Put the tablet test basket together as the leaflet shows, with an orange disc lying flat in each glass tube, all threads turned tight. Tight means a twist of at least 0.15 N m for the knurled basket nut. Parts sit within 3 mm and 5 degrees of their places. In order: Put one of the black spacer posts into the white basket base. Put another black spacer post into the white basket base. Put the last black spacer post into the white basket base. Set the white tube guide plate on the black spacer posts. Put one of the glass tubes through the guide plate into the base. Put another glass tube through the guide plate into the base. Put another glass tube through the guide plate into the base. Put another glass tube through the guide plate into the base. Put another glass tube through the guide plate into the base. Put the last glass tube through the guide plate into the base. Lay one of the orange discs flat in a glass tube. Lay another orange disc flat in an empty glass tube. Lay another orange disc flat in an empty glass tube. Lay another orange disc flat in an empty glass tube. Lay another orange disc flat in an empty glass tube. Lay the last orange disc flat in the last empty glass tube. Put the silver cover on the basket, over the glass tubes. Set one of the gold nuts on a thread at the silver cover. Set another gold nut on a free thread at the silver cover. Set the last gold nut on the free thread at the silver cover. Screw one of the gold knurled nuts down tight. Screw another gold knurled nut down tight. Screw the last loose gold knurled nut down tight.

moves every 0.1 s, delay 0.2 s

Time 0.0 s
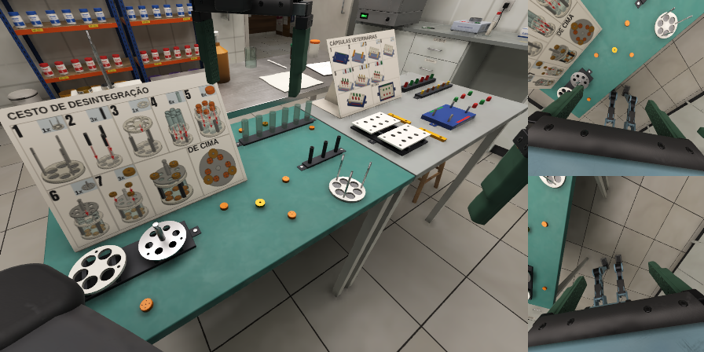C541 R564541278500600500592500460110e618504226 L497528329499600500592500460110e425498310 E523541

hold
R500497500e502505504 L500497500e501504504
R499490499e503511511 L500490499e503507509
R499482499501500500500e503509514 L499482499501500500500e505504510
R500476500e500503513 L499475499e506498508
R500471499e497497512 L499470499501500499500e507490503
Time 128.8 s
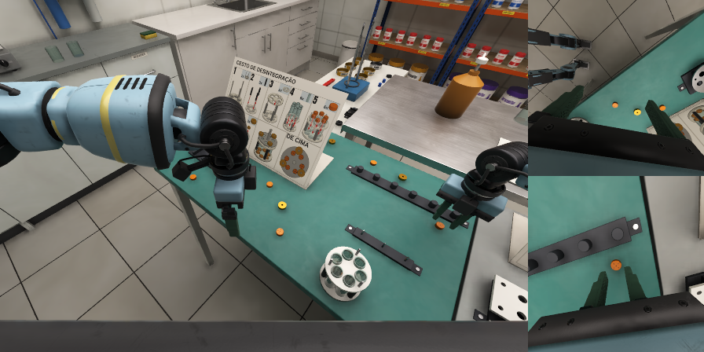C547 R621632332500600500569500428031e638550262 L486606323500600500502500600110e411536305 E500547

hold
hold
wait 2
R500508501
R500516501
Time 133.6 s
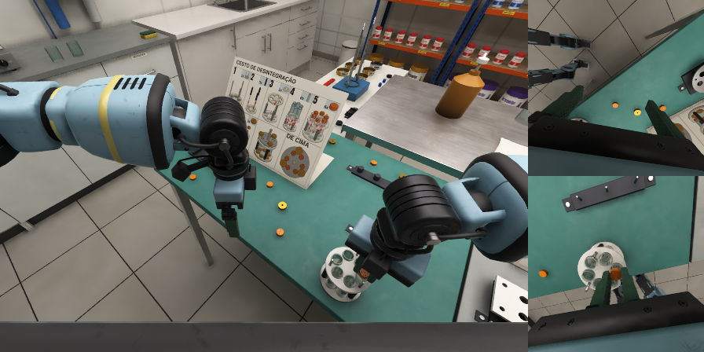C547 R550616292500600500575500434019e625548281 L486605322500600500502500600110e411536305 E500547

R501504499
hold
R500501500
hold
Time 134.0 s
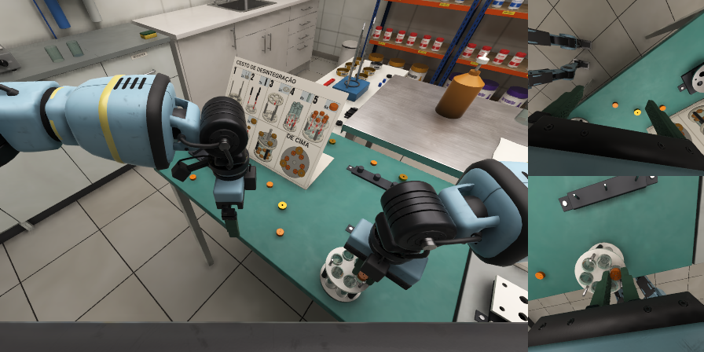C547 R551619292500600500575500434019e625549280 L486605322500600500502500600110e411536305 E500547

hold
hold
R500500500500500500511
hold
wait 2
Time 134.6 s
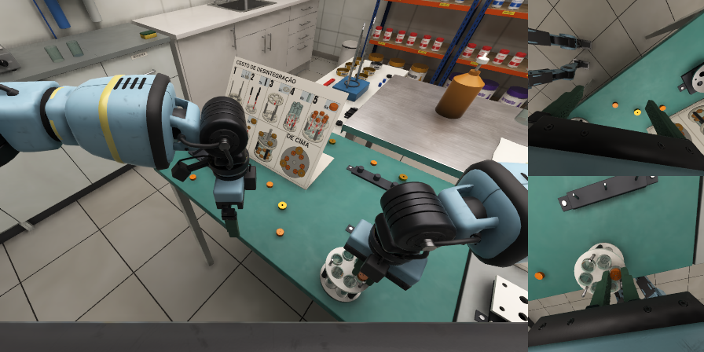C547 R551619292500600500575500434024e625549280 L486605322500600500502500600110e411536305 E500547

R500494500 L495498502
R500482500 L486494504
R495476505500497500500 L476489508
R486478512500493500500 L465485511
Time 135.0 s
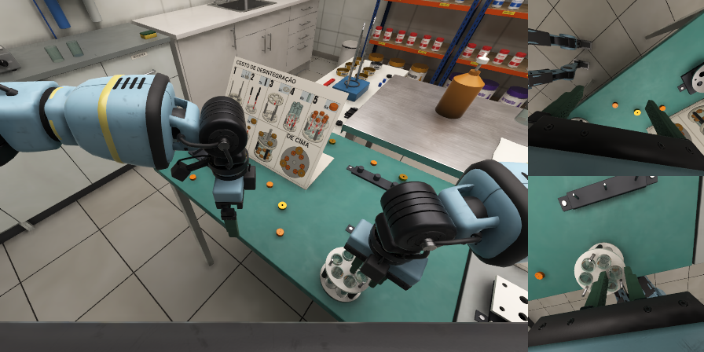C547 R551618292500600500575500434030e625549280 L485605323500600500502500600110e410536304 E500547

R477485520500488500500 L460483513
R470494527500484500500e470493527 L459483514
R467502530500483500500 L465486512
R467508530500482500500 L475489509
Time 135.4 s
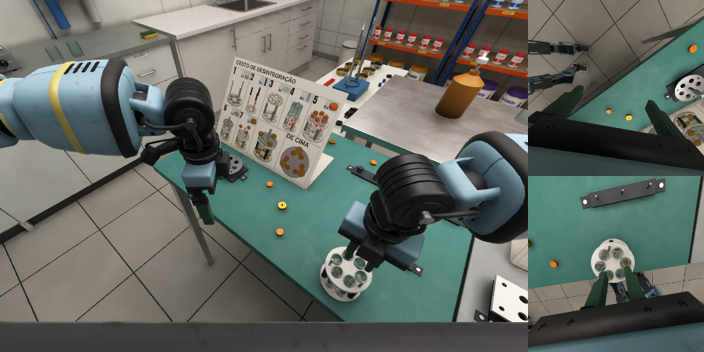C547 R545609297500600500581500442030e620544286 L471599327500600500502500600110e399534300 E500547

R467514530500482500500 L486494504
R466520530501482500500 L495497502
R467526530501482500500
R469531528500483500500 L500500500
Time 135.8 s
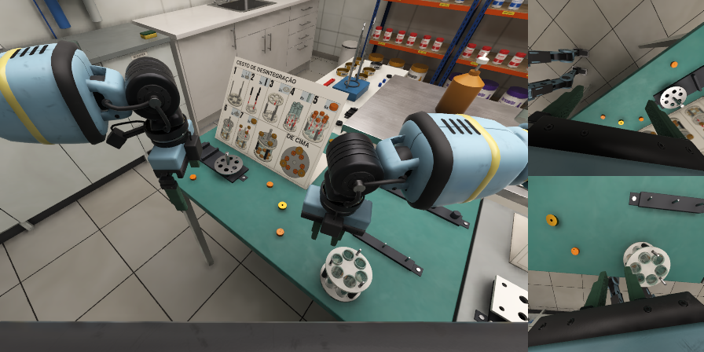C547 R531612311500600499594499466030e605545297 L460594331500600500502500600110e391532295 E500547

R472533525500485501500
R477529521501488501500 L500500500501500500500
R484522515501491500500
R491513508501495500500
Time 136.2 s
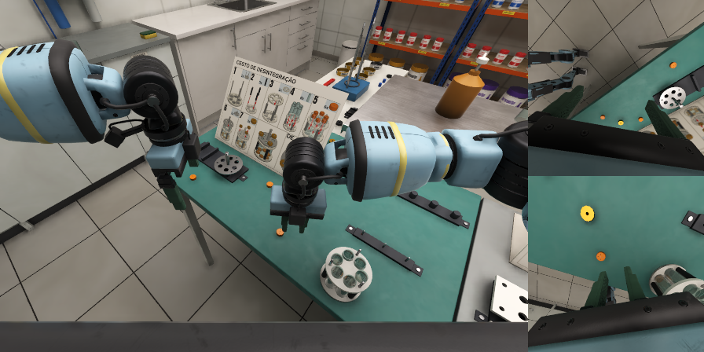C547 R517625323500600499600500491030e589553304 L460594331500600500502500600110e391532295 E500547

R496507504501498500500
R498504503501499500500
R499503502500499501500
hold
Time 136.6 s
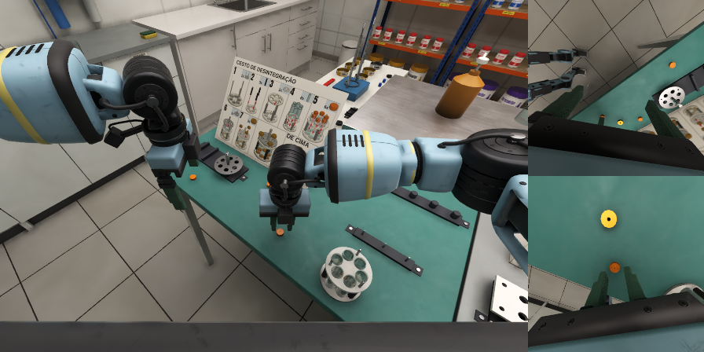C547 R512631328500600500600500500030e582557305 L460594331500600500502500600110e391532294 E500547

R500500500500500500500
hold
hold
hold
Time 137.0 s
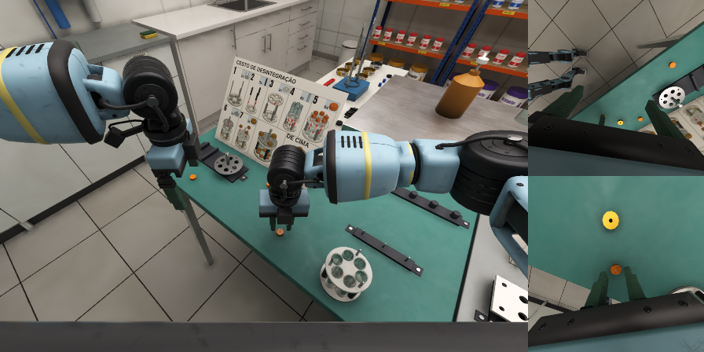C547 R511632328500600500600500501030e582557305 L460594331500600500502500600110e391532294 E500547

R500504499
R499508498
R499511499
R500510500
R500508500
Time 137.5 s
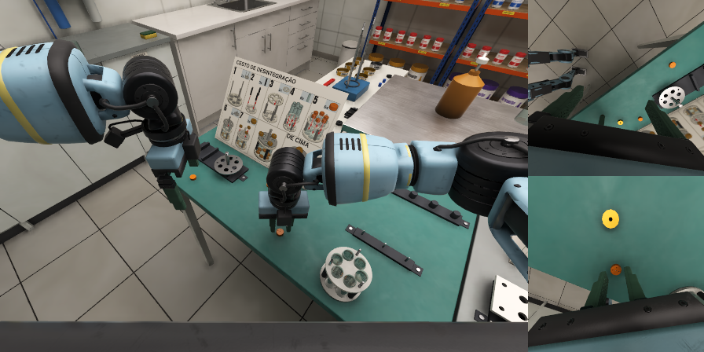C547 R511634328500600500600500501030e582558305 L460594331500600500502500600110e391532294 E500547

R500505500
R500503500
hold
hold
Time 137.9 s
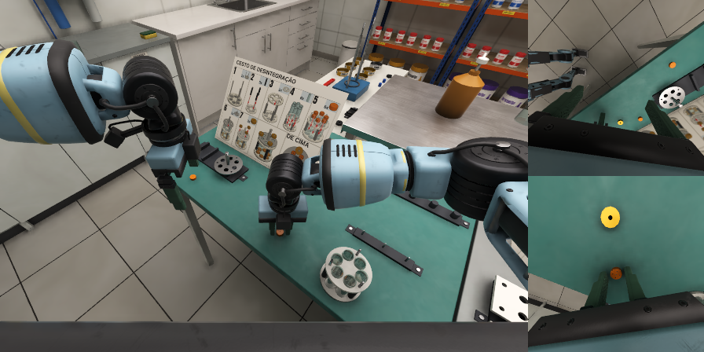C547 R511637328500600500600500501030e581560305 L460594331500600500502500600110e391532294 E500547

hold
R500500500500500500470
hold
hold
hold
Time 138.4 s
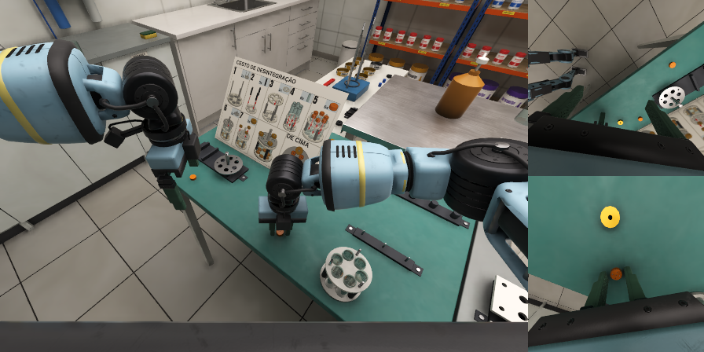C547 R511637328500600500600500501023e581560305 L460594331500600500502500600110e391532294 E500547

R501494499
R502483498500499500500
R506471493500498500500e511480500
R513464484500496500500
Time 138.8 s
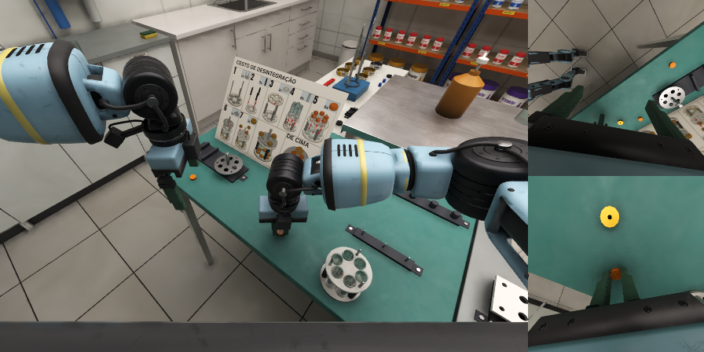C547 R512635327500600500600500501019e582560305 L460594331500600500502500600110e391532294 E500547

R520461477500494500500
R522462474499493500500
R524464472499492499500
R525468470499491499500
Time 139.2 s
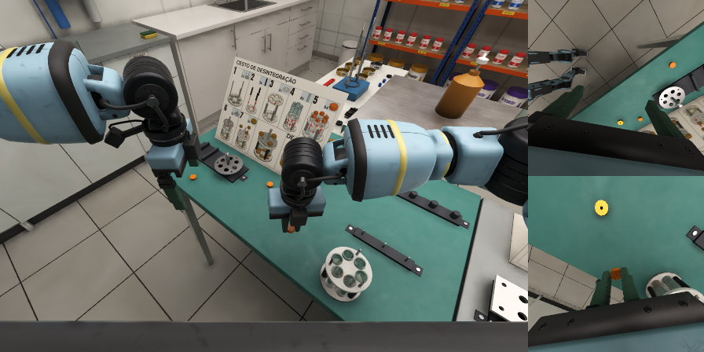C547 R518620320500600501600500508019e590550304 L460594332500600500502500600110e391532295 E500547

R528477467499491500500
R531488464499490500500
R530498465499490500500
R525504471500492499500e524499484
